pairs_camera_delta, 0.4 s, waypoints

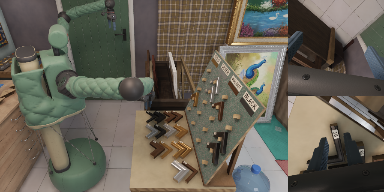R 31 83 1527, 1 85 53, 71 -38 59, 28. L -298 -640 1852, 1 84 54, -47 -47 75, 110. Base. Camera 1689, -1 -84 -54

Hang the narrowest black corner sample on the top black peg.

R: position x=+2 y=+40 z=+20 rotation rx=+0.2 ry=+0.7 rz=+0.8 | L: position x=+0 y=+0 z=-1 | base forward=+0 left=+0 turn_left=+0.0
